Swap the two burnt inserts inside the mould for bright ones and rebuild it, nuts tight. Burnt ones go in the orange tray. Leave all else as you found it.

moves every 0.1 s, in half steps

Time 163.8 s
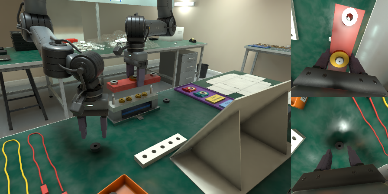C525 R465589362499600500401499488049e404516419 L492568421500600500438500578058e528516502

L494508496
hold
L500494498
hold
L500494498
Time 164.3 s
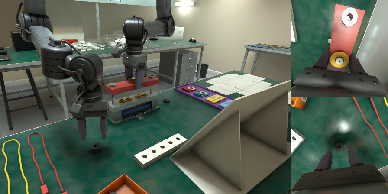C525 R465590362500600500401500487049e404516419 L491569421500600500438500578058e526516502

hold
L500496500
L500506498
L500516498
L500522498
L500522500
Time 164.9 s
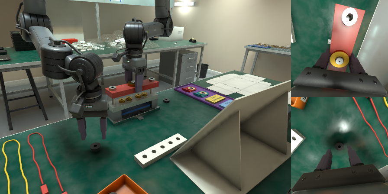C525 R465590362500600500401500488049e404516419 L491574420500600500438500579058e523516503

L500522500
L500522498
L500518498
L500514500
L498510498
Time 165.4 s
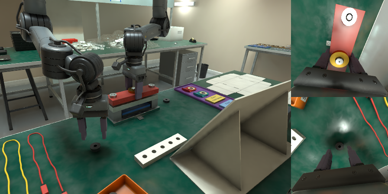C525 R465590362500600500401500488049e404516419 L491581421500600500438500579058e519516504

L500510500
hold
L500500500
hold
hold
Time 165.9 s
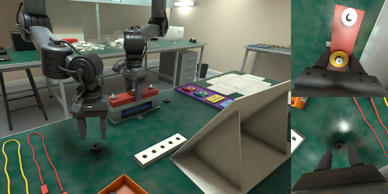C525 R465590362500600500401500488049e404516419 L491582420500600500438500578058e518516504

L500506500500500500516
hold
hold
hold
hold
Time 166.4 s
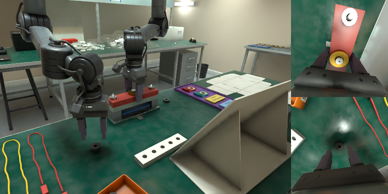C525 R465590362500600500401500488049e404516419 L491583420500600500438500578072e518516504

hold
L500496502
L500478500
L502458500500500500476
L506444504500494500500
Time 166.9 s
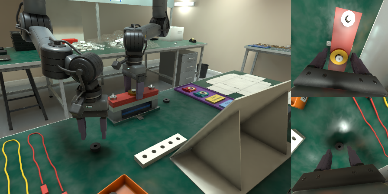C525 R465590362500600500401500488049e404516419 L491578420500600500438500578074e521516503

L514442512500486500500
L534460528500480500500
L554480544502474500500
L570494560502470500500
L580500566500468500500
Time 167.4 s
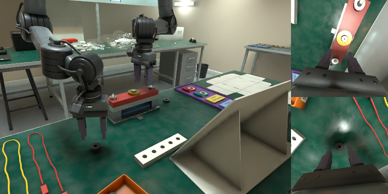C525 R465590362500600500401500488049e404516419 L503569430500600500423500564050e530514512

L584502568500468500500
L580508566500468500500
L572526556500466500500
L562548546500466498500
L550572538500468498500
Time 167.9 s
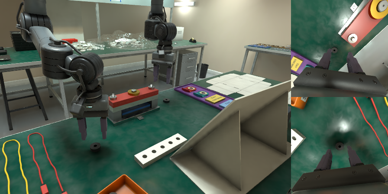C525 R465590362500600500401500488049e404516419 L524574446499600499407500537050e512509530

L542586534502470498500
L524578526502476498500
L516556516500482498500e428492458
L508530508e470496480
Le492498494
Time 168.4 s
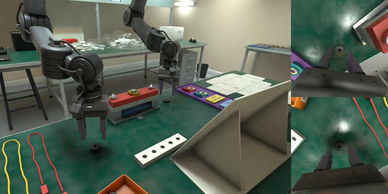C525 R465590362500600500401500488049e404516419 L531591452500600500402500517050e484507520

hold
hold
hold
hold
R500512500 L500512500
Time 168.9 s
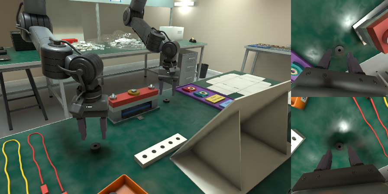C525 R465590362500600500401500488049e404516419 L531591452500600500402500518050e483507520

R500526500 L500524498
R500536500 L498532496
R500542500 L500536498
R500538500 L500534500e496502484
R500530500 L500528500e502502494
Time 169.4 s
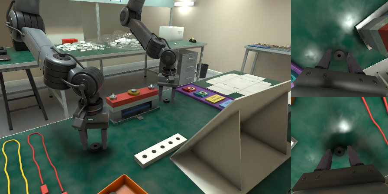C525 R465600361500600500401500488049e400515412 L530600451500600500402500518050e480507514

R500518500 L502516502
hold
hold
hold
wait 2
R500500500500500500460 L500500500500498500460
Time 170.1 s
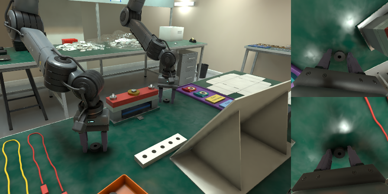C525 R465601361500600500401500488049e400515411 L530602452500600500402500518050e480507514

R500500500500500500460 L500500500500498500460
R500500500500500500460 L500500500500500500460
hold
hold
R500500500500500500463 L500500500500500500460
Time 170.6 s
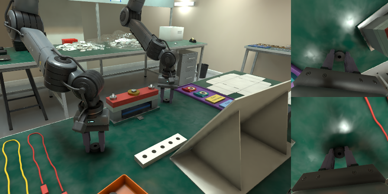C525 R465601361500600500401500488033e400515411 L530602452500600500401500517033e480507513

hold
hold
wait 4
R500480500500492500500 L500482500500498500500
R502458502500484500500e508504524 L500460500502492500500
R504438510500470500500 L498436498502482500500
